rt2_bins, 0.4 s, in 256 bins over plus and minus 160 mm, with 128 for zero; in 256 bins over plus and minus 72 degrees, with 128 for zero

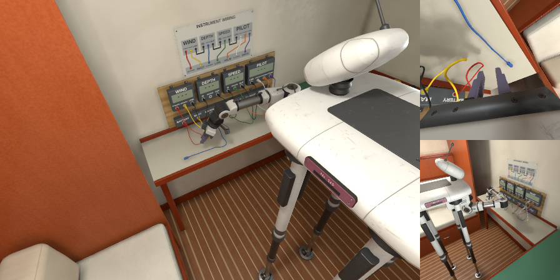R 670 268 887, 26 47 -84, -87 50 1, 25. Base. Camera -185 524 1705, 69 -24 -68, -42 -90 -11

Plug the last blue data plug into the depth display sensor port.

0 122 183 116 124 130 173 197 128 128 128
